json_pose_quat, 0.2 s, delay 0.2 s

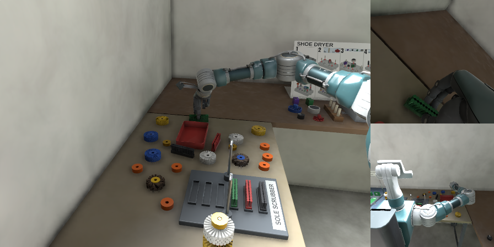R 586 -510 35, 0 0 -100, 19 -98 0, 14, tips 15 29 124, 24 59 125, 6 57 126, -10 40 66, -21 39 60. Base. Camera 501 574 538, 12 -88 -45, -99 -14 1
{"arm": {"position": [0.586, -0.510, 0.035], "rotation": [0.001, -0.995, -0.096, -0.001], "gripper": 0.014, "thumb": [0.015, 0.029, 0.124], "index": [0.024, 0.059, 0.125], "middle": [0.006, 0.057, 0.126], "ring": [-0.010, 0.040, 0.066], "little": [-0.021, 0.039, 0.060]}, "base": [0.000, 0.000, 0.000]}

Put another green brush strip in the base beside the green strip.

{"arm": {"position": [0.587, -0.510, 0.043], "rotation": [0.001, -0.995, -0.099, -0.001], "gripper": 0.000, "thumb": [0.016, 0.042, 0.121], "index": [0.023, 0.055, 0.124], "middle": [0.006, 0.051, 0.123], "ring": [-0.010, 0.040, 0.064], "little": [-0.021, 0.039, 0.058]}}
